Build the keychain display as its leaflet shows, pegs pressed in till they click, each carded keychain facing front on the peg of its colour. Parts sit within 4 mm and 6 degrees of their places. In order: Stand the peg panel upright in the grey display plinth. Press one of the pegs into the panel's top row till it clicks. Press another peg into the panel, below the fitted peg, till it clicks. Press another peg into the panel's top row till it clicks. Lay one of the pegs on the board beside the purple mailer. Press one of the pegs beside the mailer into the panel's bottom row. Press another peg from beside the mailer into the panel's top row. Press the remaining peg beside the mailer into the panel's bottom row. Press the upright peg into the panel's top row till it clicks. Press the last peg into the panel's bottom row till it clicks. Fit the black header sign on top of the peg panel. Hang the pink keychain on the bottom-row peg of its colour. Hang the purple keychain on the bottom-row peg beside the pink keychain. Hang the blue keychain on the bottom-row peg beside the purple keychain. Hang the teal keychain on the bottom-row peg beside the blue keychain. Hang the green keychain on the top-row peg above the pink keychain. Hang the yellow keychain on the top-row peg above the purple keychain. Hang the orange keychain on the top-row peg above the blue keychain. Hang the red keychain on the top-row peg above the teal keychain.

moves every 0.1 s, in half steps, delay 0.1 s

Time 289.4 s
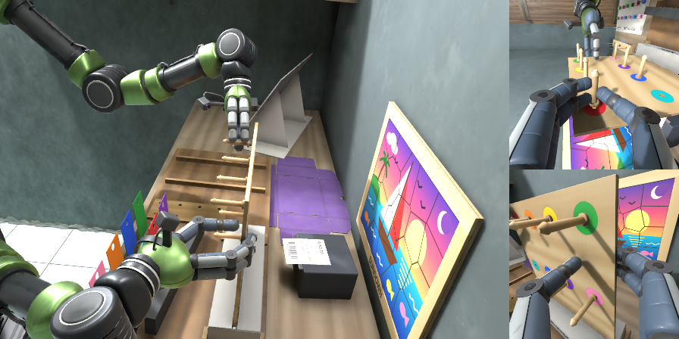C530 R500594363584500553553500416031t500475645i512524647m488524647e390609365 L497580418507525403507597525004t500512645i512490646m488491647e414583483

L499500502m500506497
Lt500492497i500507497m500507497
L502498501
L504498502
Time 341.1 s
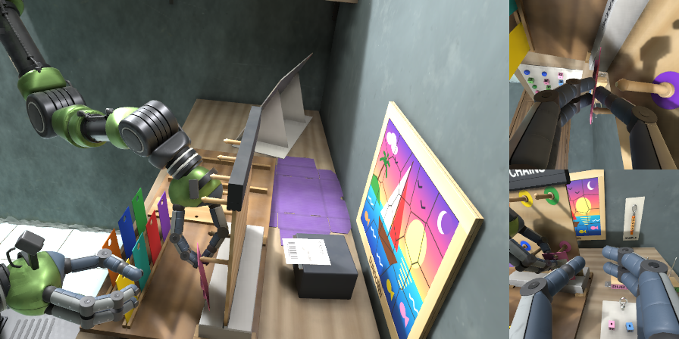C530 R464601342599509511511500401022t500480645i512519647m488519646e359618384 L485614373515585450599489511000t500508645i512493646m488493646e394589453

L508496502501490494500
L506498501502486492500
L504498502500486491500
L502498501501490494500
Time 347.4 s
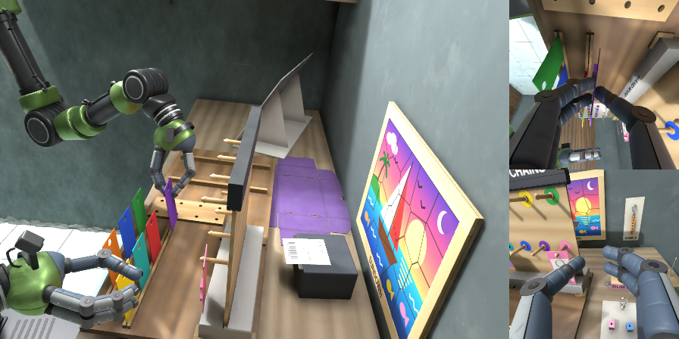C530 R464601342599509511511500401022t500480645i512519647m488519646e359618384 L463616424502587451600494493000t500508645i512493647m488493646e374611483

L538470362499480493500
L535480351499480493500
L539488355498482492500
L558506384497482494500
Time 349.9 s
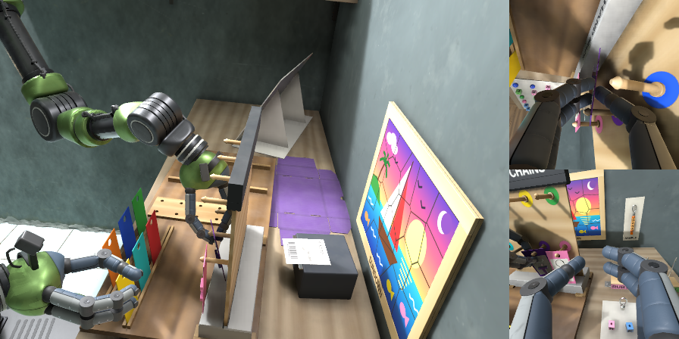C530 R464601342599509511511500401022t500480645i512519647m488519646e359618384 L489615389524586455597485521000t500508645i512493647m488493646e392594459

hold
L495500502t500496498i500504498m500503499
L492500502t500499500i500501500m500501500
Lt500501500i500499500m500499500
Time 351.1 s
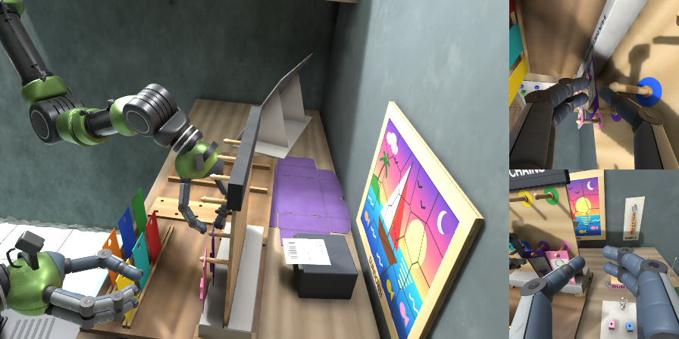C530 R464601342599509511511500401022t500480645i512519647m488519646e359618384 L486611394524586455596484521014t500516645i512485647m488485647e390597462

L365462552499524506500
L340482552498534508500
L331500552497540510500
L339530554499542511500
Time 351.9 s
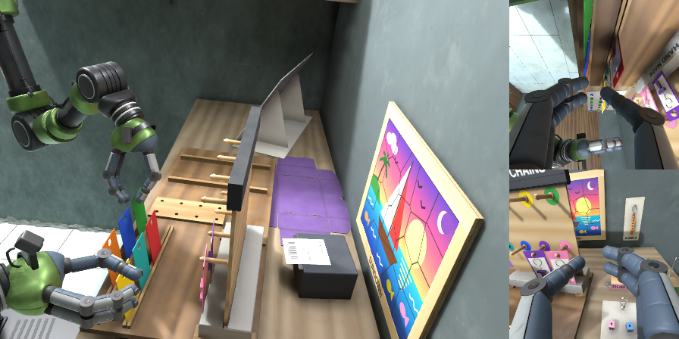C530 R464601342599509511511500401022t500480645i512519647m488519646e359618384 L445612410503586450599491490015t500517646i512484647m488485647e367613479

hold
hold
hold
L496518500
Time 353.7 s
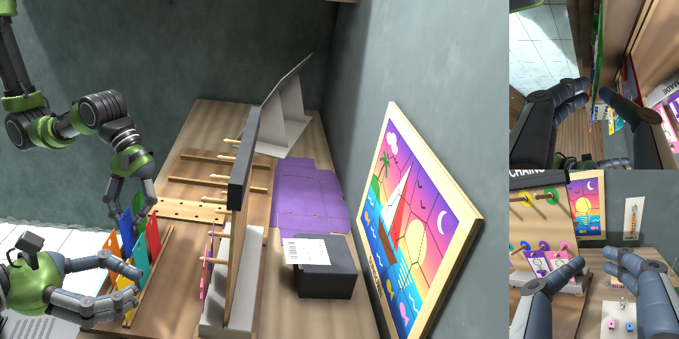C530 R464601342599509511511500401022t500480645i512519647m488519646e359618384 L444626410503587450599491489009t500513646i512487647m488487647e360616484

Lt500495500i500506500m500505500
L499498502t500495500i500506500m500505500
L500490500t500498499i500502499m500502499
L502474501t500495497i500504497m500503498
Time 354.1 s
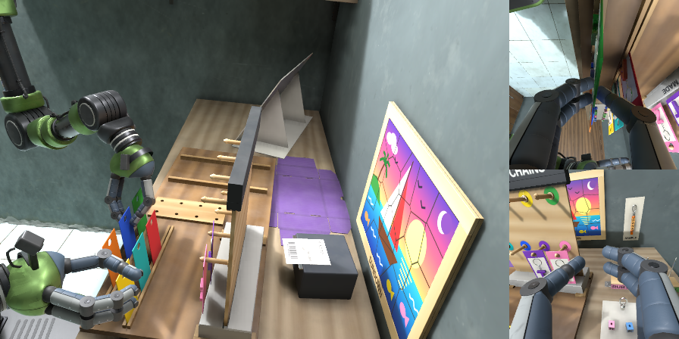C530 R464601342599509511511500401022t500480645i512519647m488519646e359618384 L444626410503586450599490489000t500509646i512493647m488492647e360616484

L504442500498498499500m500503498
L506406501t500494498i500505498m500504499
L513374500497496501500
L522358501497494501500m500505498
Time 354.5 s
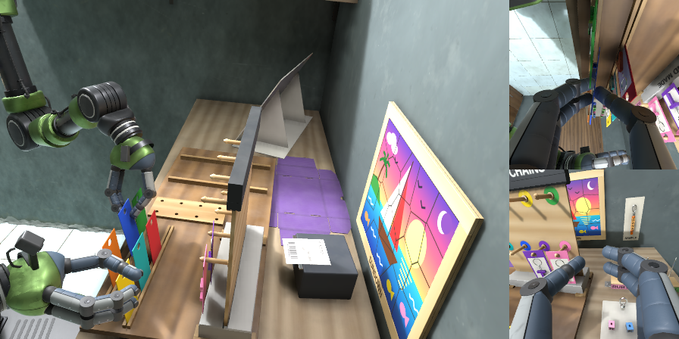C530 R464601342599509511511500401022t500480645i512519647m488519646e359618384 L445619409503586449599490490000t500508645i512493646m488493647e362615482

L546362495496488503500
L568384491497484501500
L596444490500480500500
L614506491501480498500
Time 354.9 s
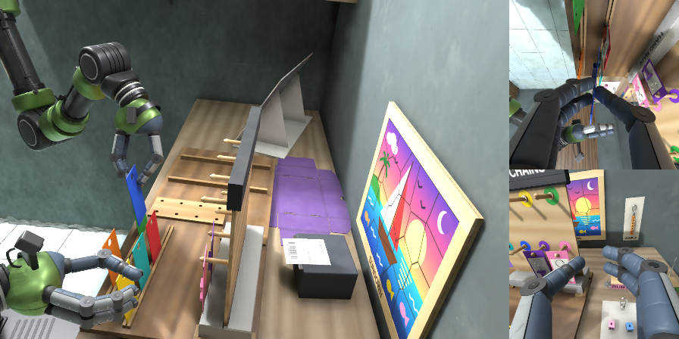C530 R464601342599509511511500401022t500480645i512519647m488519646e359618384 L451598409505585448599491495000t500508645i512493647m488493647e376609474

L617562493501480498500
L616592495501480498500
L610596494502482496500
L602584492502486496500
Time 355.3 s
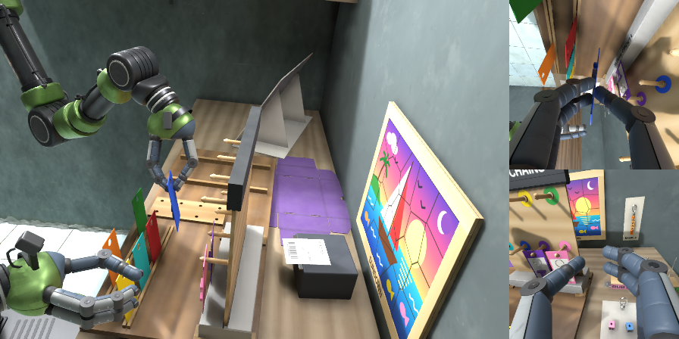C530 R464601342599509511511500401022t500480645i512519647m488519646e359618384 L469603407511586450599491505000t500508645i512493647m488493647e384604471

L583556493
L562532495
L537512499
L516502500499498497500
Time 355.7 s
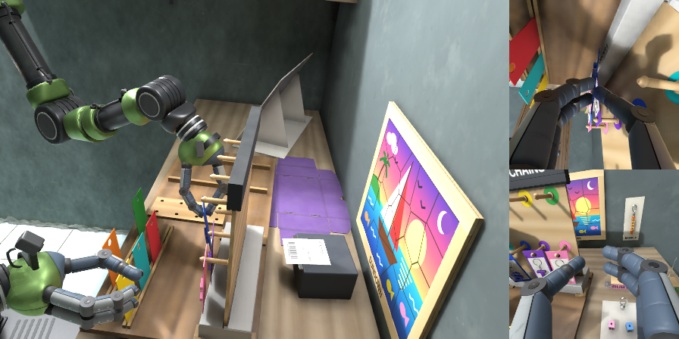C530 R464601342599509511511500401022t500480645i512519647m488519646e359618384 L484614405514586451599490511000t500508645i512493647m488493647e389601470

hold
L499498502
hold
hold
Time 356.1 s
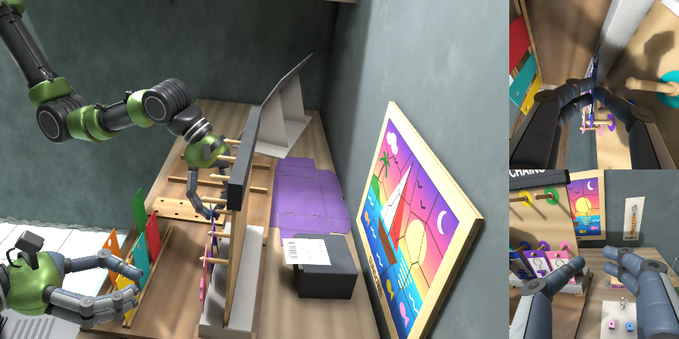C530 R464601342599509511511500401022t500480645i512519647m488519646e359618384 L486614405516586451599489512000t500508645i512493647m488493647e390600469

L504500502
L509500505501500503500
L512500504
L512498502
L511498501499494497500
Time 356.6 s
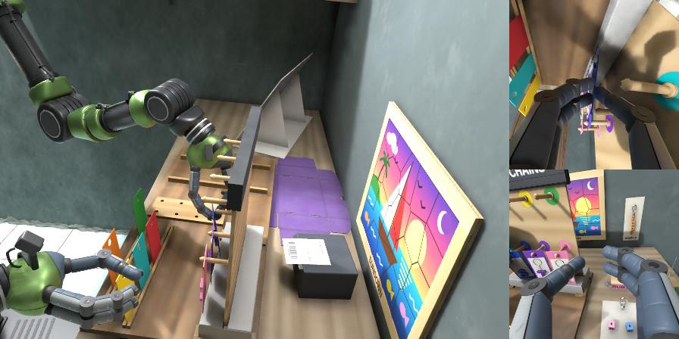C530 R464601342599509511511500401022t500480645i512519647m488519646e359618384 L488614405515586451599490512000t500508645i512493647m488493647e391599469

L510496503501490494500
L508498502500486491500
L504498500500486491500
L502498501501490494500
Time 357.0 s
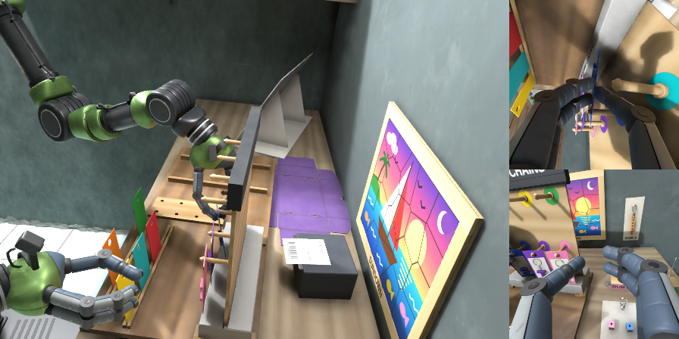C530 R464601342599509511511500401022t500480645i512519647m488519646e359618384 L490614406518586452598488516000t500508645i512493647m488493647e391599469

hold
L499498502
hold
hold
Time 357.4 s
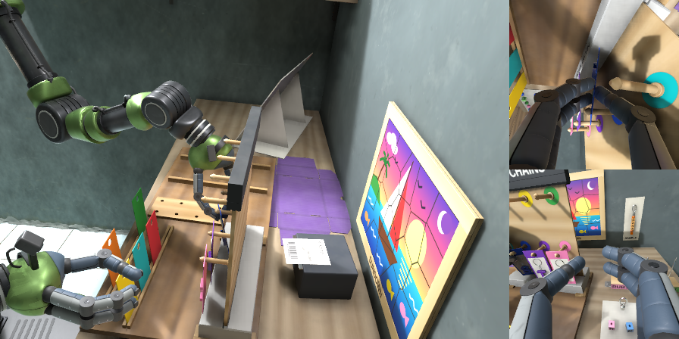C530 R464601342599509511511500401022t500480645i512519647m488519646e359618384 L490614405523586454597485520000t500508645i512493647m488493647e390599468

L495500502t500497499i500502499m500502499
L493500501t500500499i500501500m500501500
L492500502t500502500i500498500m500499500
L493500505t500503500i500497500m500497500
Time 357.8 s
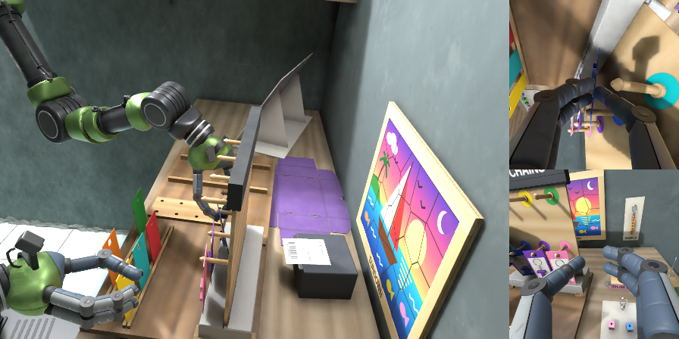C530 R464601342599509511511500401022t500480645i512519647m488519646e359618384 L490615405523586454597485520000t500509645i512492647m488492647e390599468

L493498512t500504500i500496500m500496500
L494496520t500507500i500493500m500493500
L492488527
L486476531
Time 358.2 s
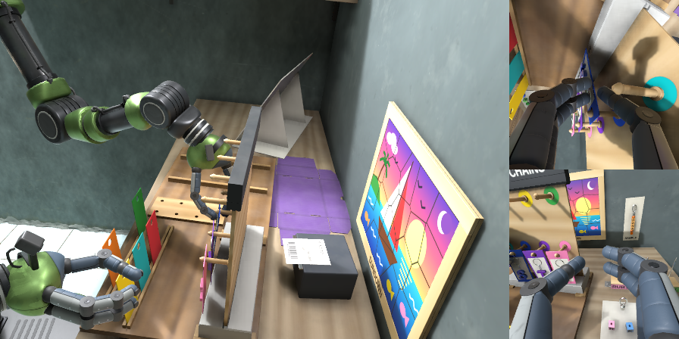C530 R464601342599509511511500401022t500480645i512519647m488519646e359618384 L489614407523586454597485520010t500514645i512487647m488487647e389600469

L469456536
L447440535499504502500
L415446506500514504500
L388466472500524509500
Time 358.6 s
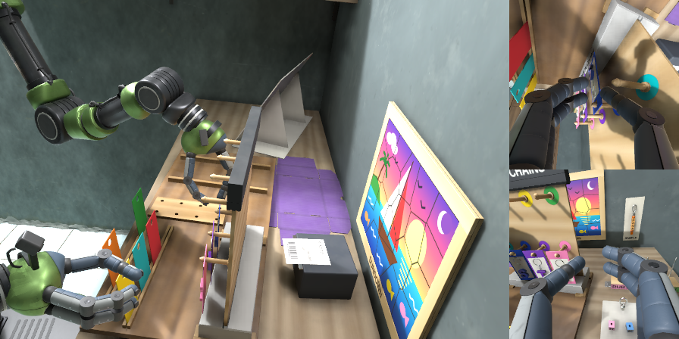C530 R464601342599509511511500401022t500480645i512519647m488519646e359618384 L485608412522586453597485519015t500517645i512484647m488485647e388602471

L373490432501534512500
L371510410501538512500
L384532399501540512500
L401550401499536511500
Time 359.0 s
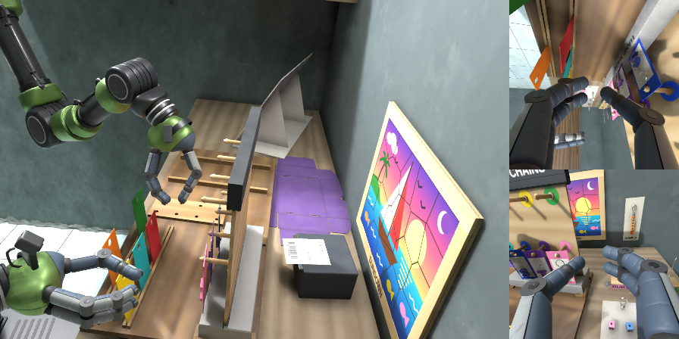C530 R464601342599509511511500401022t500480645i512519647m488519646e359618384 L465606402509587451600491503015t500517645i512484647m488485647e382605470

L432544427498526508500
L463528459
L485510485
hold
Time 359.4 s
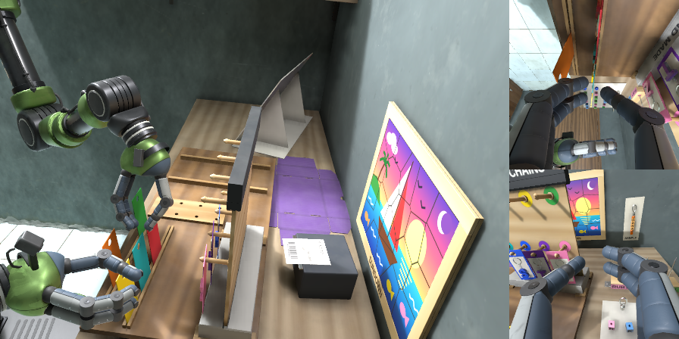C530 R464601342599509511511500401022t500480645i512519647m488519646e359618384 L455613391499587450599495489015t500517645i512484647m488485647e378606468

hold
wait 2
L500518500501500503500
L500536500
L503558499
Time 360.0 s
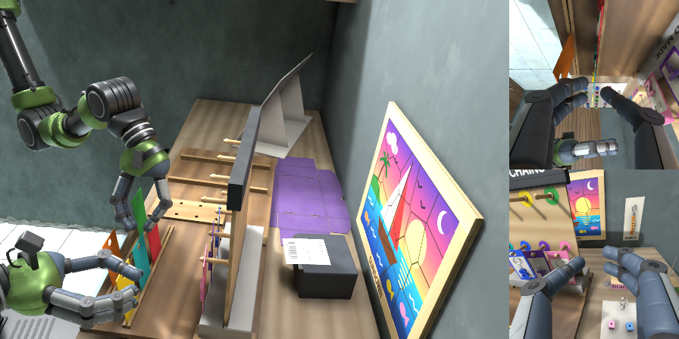C530 R464601342599509511511500401022t500480645i512519647m488519646e359618384 L455613390499587450599495488015t500517645i512484647m488485647e378606468

L504564502499500502500
L504556502
L502542501
L499524502500500500500
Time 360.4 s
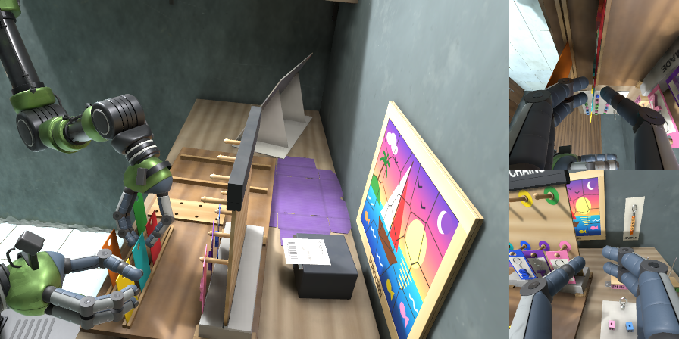C530 R464601342599509511511500401022t500480645i512519647m488519646e359618384 L455623390497587450599497488015t500517645i512484647m488485647e376607469

hold
L499502502
hold
hold
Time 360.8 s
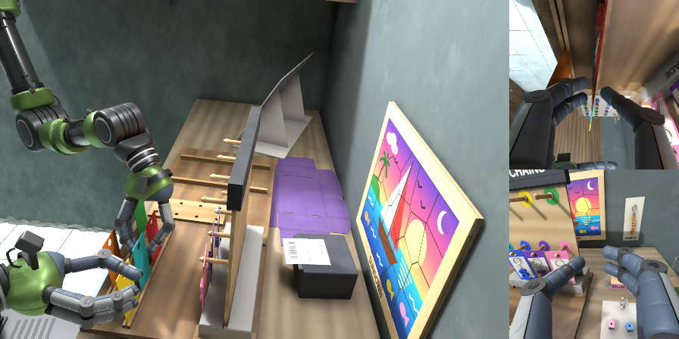C530 R464601342599509511511500401022t500480645i512519647m488519646e359618384 L455626390497587450599497488015t500517645i512484647m488485647e375608470

hold
L497500501t500495500i500506500m500505500
hold
L497502501t500495500m500506500
Lt500495500i500506500m500506500
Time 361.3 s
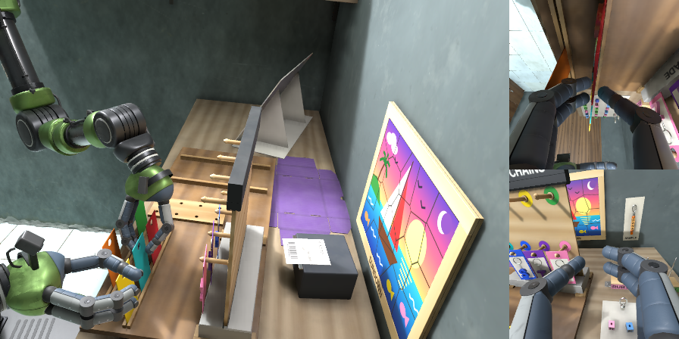C530 R464601342599509511511500401022t500480645i512519647m488519646e359618384 L456626390497587450599497488007t500513646i512489647m488488647e376608470

Lt500495500i500506500m500506500
L498496504t500495500m500505500
L499488502t500498499i500502499m500502499
L504474502t500496498i500503498m500504498
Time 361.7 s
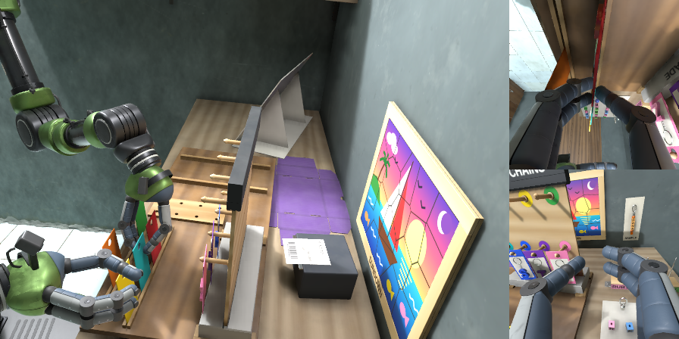C530 R464601342599509511511500401022t500480645i512519647m488519646e359618384 L456626390497587450599497488000t500509646i512493648m488493648e375608470

L512444499499498497500t500495497i500504497m500504497
L523418503499496497500t500494497i500505498m500505498
L548410521498490495500
L567422548497484494500
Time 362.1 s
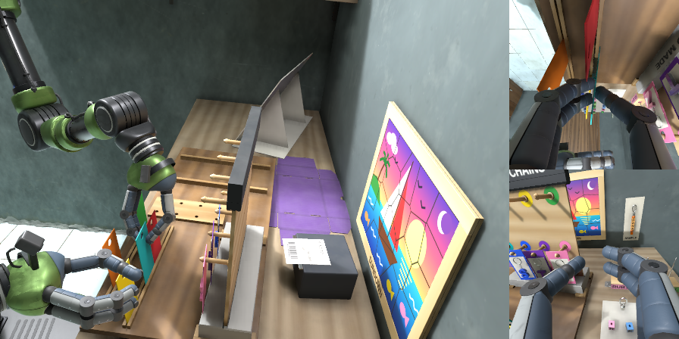C530 R464601342599509511511500401022t500480645i512519647m488519646e359618384 L458618390498586450599496490000t500508645i512493646m488493647e378606468

L572456586498482495500t500495498
L561486619499482497500
L554506640501482498500
L555516643500482500500
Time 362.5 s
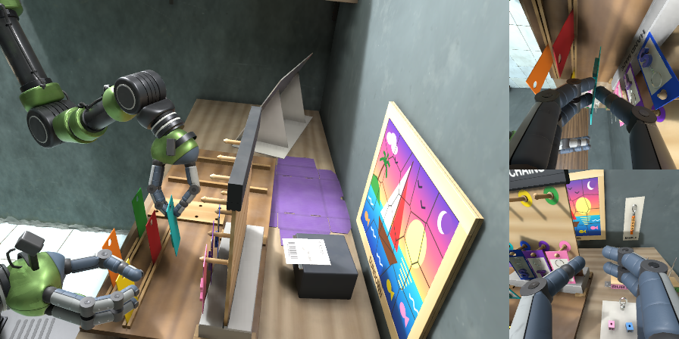C530 R464601342599509511511500401022t500480645i512519647m488519646e359618384 L469611403505586449600493499000t500508645i512494647m488494647e383604470

L572516616501484498500
L589514580501488498500
L585510541501492498500
L566504517
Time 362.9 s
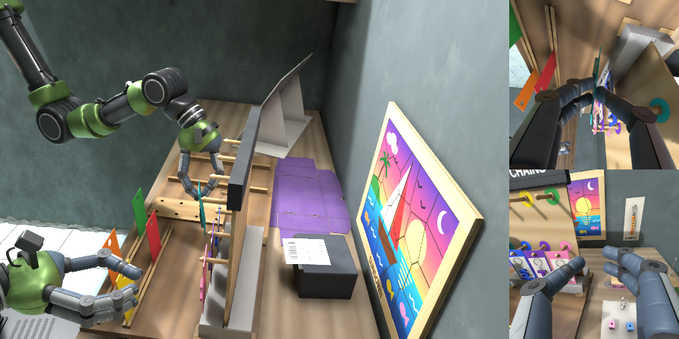C530 R464601342599509511511500401022t500480645i512519647m488519646e359618384 L481614421510586450600493507000t500508645i512494647m488494647e385605477

L538500505
hold
hold
hold
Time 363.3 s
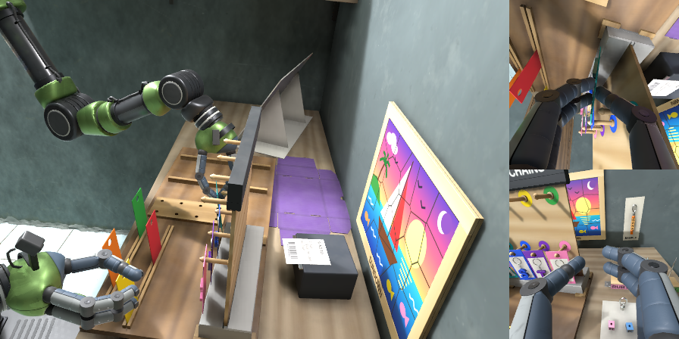C530 R464601342599509511511500401022t500480645i512519647m488519646e359618384 L488614421510586450599493508000t500508645i512494647m488494647e391602477

hold
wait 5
L503500499499500502500
L508500498497502505500
L513500498
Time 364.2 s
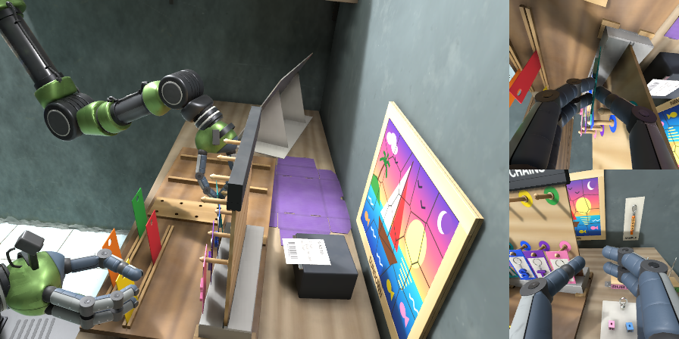C530 R464601342599509511511500401022t500480645i512519647m488519646e359618384 L488614421510586450599493508000t500508645i512494647m488494647e391602477

L513498500498500504500
L511498501499496497500
L508496502501490494500
L506498501502486492500
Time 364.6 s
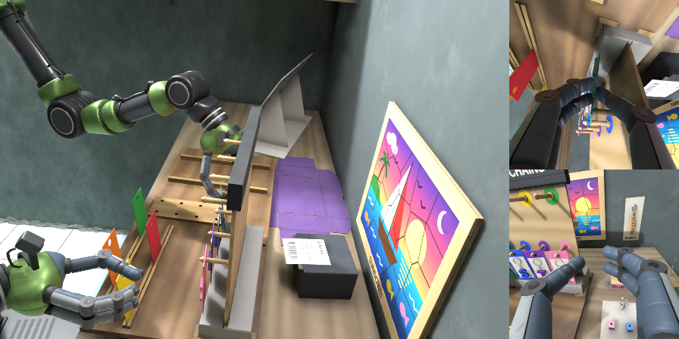C530 R464601342599509511511500401022t500480645i512519647m488519646e359618384 L491614421508586449600495508000t500508645i512494647m488494647e393600476

L506498501500486491500
L504498500501490494500
L502498501500494496500
hold
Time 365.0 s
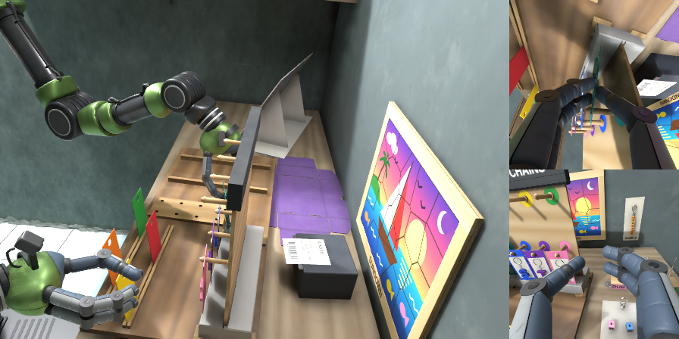C530 R464601342599509511511500401022t500480645i512519647m488519646e359618384 L492614421516586451598491515000t500508645i512494647m488494647e392601476

hold
hold
R519516544501514512500 L495500502t500496499i500503499
R540534585502528526500 L493500501t500499500i500501500m500501500
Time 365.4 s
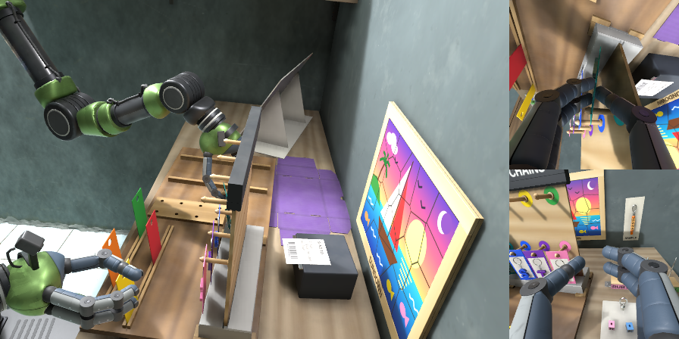C530 R464601342599509510510500401022t500480645i512519647m488519646e359618384 L492614421517586451598490516000t500508645i512494647m488494647e391601476

R558550624502540535500 L492502502t500501500i500499500m500499500
R560550632501544537500 L492500507t500502500i500498500m500497500
R563540618500538530500 L492498514t500503500i500497500m500496500
R566526592499528522500 L494494520t500504500i500495500m500495500
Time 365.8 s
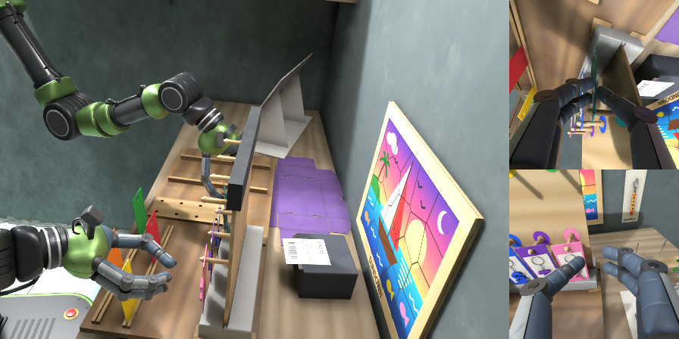C530 R473609359596527491490501400022t500480645i512519647m488519646e350618392 L491615421517586451598490516001t500510646i512492647m488492647e391602476

R564512557501516512500 L492488523t500506500i500493500m500493500
R557504529 L488478527
R544500510 L475460539
R533498502 L458442552500502500500
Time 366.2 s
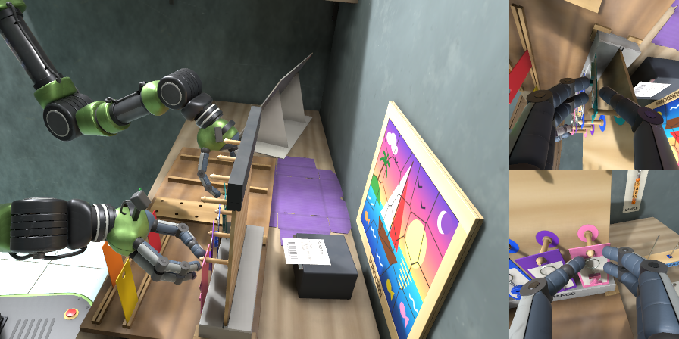C530 R483612368592534482481500402022t500480645i512519647m488519646e350618390 L490613425517586451598490516013t500516646i512486647m488485647e390602477

R521498500 L441438571500506500500
R509498500 L429444585500510500500
R485498503 L424452595500514500500
R460498510 L421456600502516501500
